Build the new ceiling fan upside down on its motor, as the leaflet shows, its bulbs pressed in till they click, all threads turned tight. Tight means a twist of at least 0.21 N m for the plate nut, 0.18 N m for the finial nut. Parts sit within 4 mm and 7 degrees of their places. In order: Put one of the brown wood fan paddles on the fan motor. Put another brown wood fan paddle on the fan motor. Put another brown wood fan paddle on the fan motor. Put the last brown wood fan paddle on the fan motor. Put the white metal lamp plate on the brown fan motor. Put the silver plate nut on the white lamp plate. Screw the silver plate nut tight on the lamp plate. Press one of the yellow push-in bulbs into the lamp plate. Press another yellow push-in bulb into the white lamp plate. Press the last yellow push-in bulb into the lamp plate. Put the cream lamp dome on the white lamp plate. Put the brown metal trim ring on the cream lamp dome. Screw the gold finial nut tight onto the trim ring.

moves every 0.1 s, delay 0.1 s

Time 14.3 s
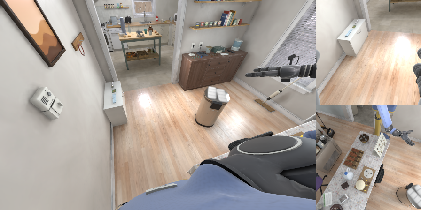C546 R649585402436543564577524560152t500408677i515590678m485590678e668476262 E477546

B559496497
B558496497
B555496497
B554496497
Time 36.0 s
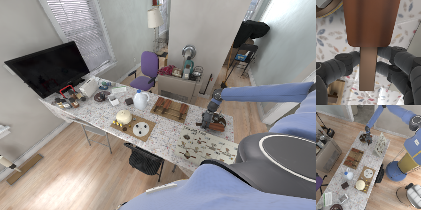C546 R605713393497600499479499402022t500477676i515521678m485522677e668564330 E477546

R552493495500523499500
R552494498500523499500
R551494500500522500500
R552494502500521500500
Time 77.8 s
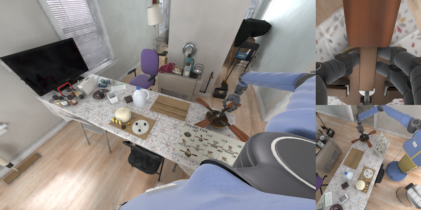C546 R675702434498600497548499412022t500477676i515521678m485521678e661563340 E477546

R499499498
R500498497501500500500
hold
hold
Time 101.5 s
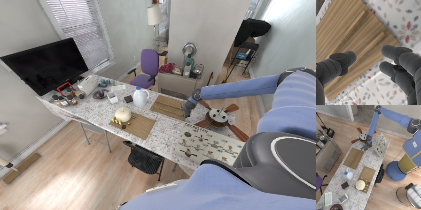C546 R559698422503586550531547417039t500469677i515530678m485530678e650567352 E477546

R447504502500498505500e470509525
R447504502500498504500
R446503503499498504500
R446504503499498505500
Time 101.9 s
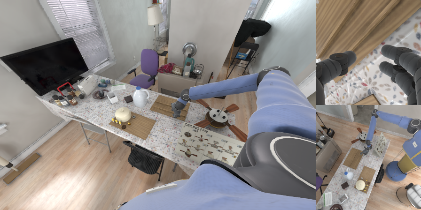C546 R536701423496586550530549418039t500469677i515530678m485530678e636572364 E477546

R447504502500499505500
R448504502500499504500e465511520
R446503503500498504500e464508520
R445503503499498504500
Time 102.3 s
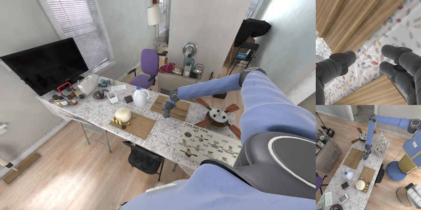C546 R513703425489586549528550418039t500469677i515530678m485530678e621577374 E477546

R446503502498498503500
R447504502497498502500
R447505503495499501500
R447505503492499499500e446506518
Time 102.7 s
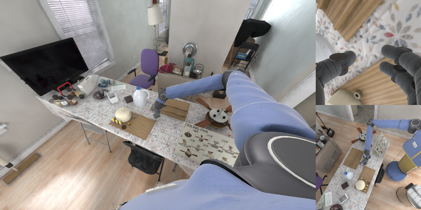C546 R489706427484587546528549417039t500469677i515530678m485530678e603582382 E477546

R446505503490499497500
R445504504488500496500
R445505505486500495500
R447505505485499494500
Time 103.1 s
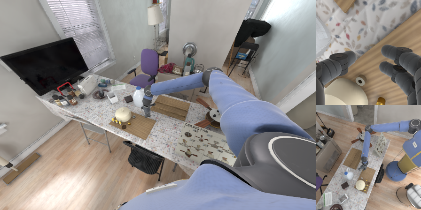C546 R466709428487594532531535411039t500469677i515530678m485530678e577585389 E477546

R449504504486499494500e423511502
R453504503487500494500
R457507502488500494500
R463509502490500495500
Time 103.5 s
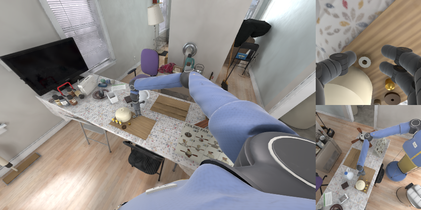C546 R444712430495599510534511406039t500469677i515530678m485530678e544589390 E477546

R476510500494500497500
R491510499498500499500
R500506499
R501501499
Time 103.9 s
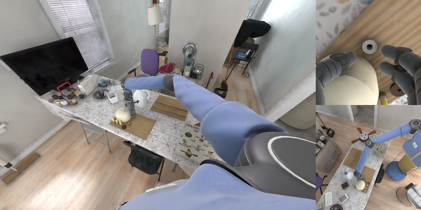C546 R434717431500600499534499406039t500469677i515530678m485530678e525592386 E477546

R500499499
hold
hold
R500503499
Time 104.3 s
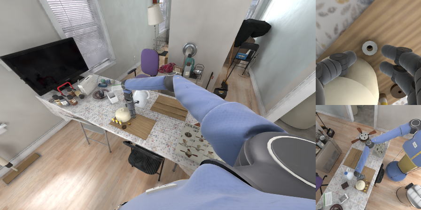C546 R434718431500600500534500406039t500469677i515530678m485530678e524592386 E477546

R501509500
R502515500
R501517500
R500516499
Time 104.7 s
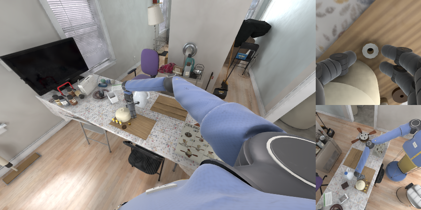C546 R434722431500600500534500406039t500469677i515530678m485530678e523594385 E477546

R500513499
R500507499
hold
hold
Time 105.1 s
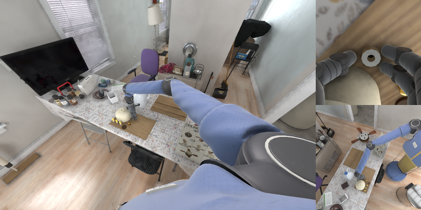C546 R435729431500600500534500406039t500469677i515530678m485530678e521598383 E477546

Rt500508500i500493500m500493500
Rt500507500i500495500m500495500
Rt500506498i500495499m500495499
Rt500506500i500494500m500495500
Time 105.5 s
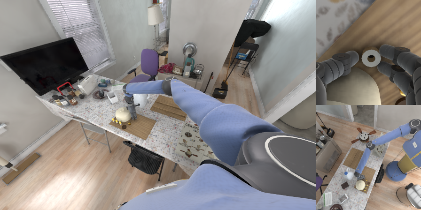C546 R434728431500600500534500406029t500474677i515526678m485526678e521598384 E477546

Rt500505500m500495500
Rt500499500i500500499m500495500
Rt500505498i500496498m500497499
Rt500511496i500492497m500493497
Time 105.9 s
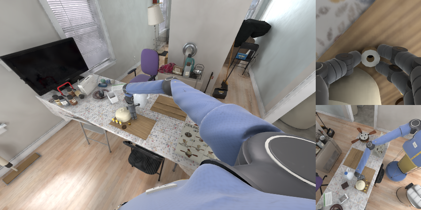C546 R434728431500600500534500406024t500477677i515524679m485522679e521598384 E477546

Rt500513495i500491497
Rt500510496i500492498
R500496498t500510497m500492498
R500492498t500510497i500491498
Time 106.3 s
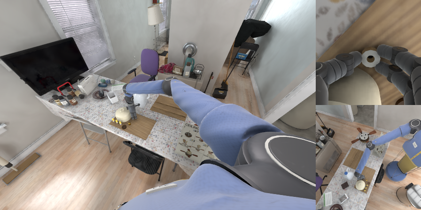C546 R434728431500600500534500406021t500479676i515523678m485522678e521598383 E477546

R500488499
R500487499
R500488499t500511496m500491497
Rt500513495i500490496m500490496
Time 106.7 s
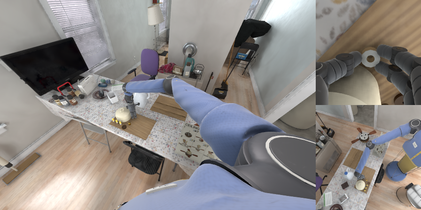C546 R434725431500600500534500406021t500478676i515523678m485522678e523596385 E477546

Rt500514494i500488496m500489496
hold
hold
Rt500514495
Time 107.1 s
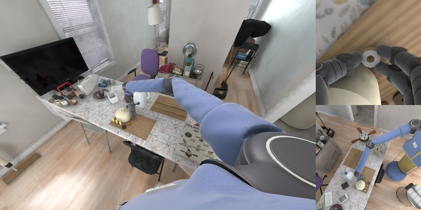C546 R435723431500600500534500406021t500479676i515522678m485522678e523595385 E477546

hold
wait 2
R501492498
R503486498501500500500
R513480498504499501500
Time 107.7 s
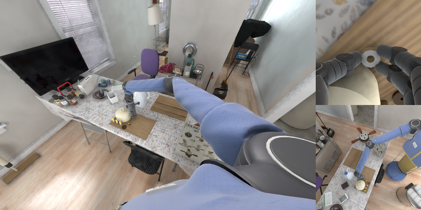C546 R435722431500600500534500406021t500479676i515522678m485522678e524595385 E477546

R525477497507497503500
R538479497510496504500e562481512
R546484495512496504500e568483508
R551485494513496504500e573486503
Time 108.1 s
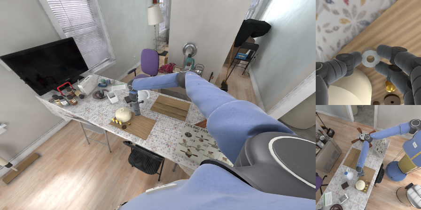C546 R448714431495599513538513408021t500479676i515522678m485522678e543588390 E477546

R553485494513496505500
R553484494513495504500
R553485494513495503500
R553485494511496502500
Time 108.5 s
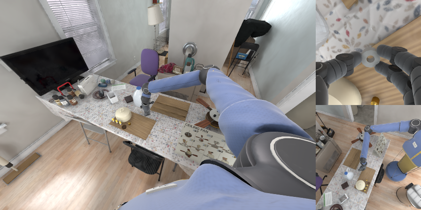C546 R470707429488594532542534416021t500479676i515522678m485522678e576582389 E477546

R553486494509496500500e558488485
R553486495507496498500
R552486496505496497500
R553486496503496496500
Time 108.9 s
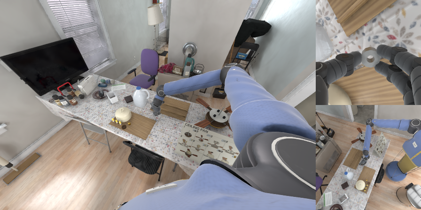C546 R490702428486589543547544423021t500479676i515522678m485522678e602577383 E477546

R553486496502497494500
R553487496501497494500e537483482
R552487496500497493500
R553486496500497493500
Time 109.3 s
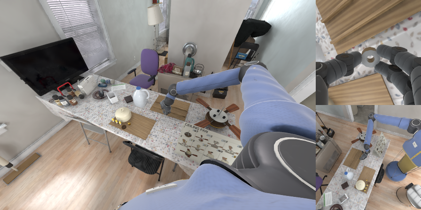C546 R517696426491589545555542428021t500479676i515522678m485522678e621570375 E477546

R552486495500497493500
R553486495500497493500
R553486496500497493500
R552486496501497494500e534489471
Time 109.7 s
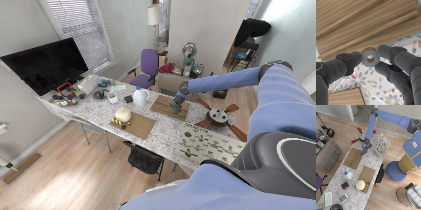C546 R541690425498589545562537431021t500479676i515522678m485522678e637565365 E477546

R552486496501497494500e532488470
R553486496500497493500
R553486496500497493500
R552487496500497493500
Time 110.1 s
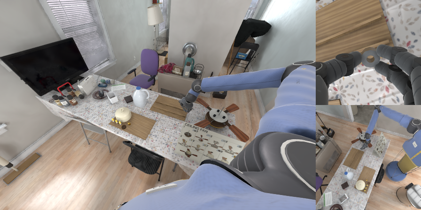C546 R564685424503589546569531434021t500479676i515522678m485522678e652560352 E477546

R553486496499497493500
R553486496499497494500
R553486496498497495500
R553486496496496496500
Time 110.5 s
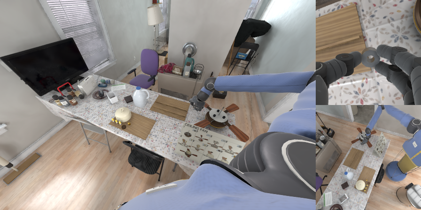C546 R585681423509589545574525437021t500479676i515522678m485522678e665557336 E477546

R553486496493496497500
R554487496491496498500
R554488497489496500500
R554488498487496501500
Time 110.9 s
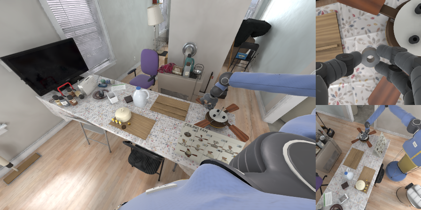C546 R612675421510593535579514441021t500479676i515522678m485522678e674555321 E477546

R553487498485496502500
R554487498485496503500
R553488498485496503500
R548491497486496503500
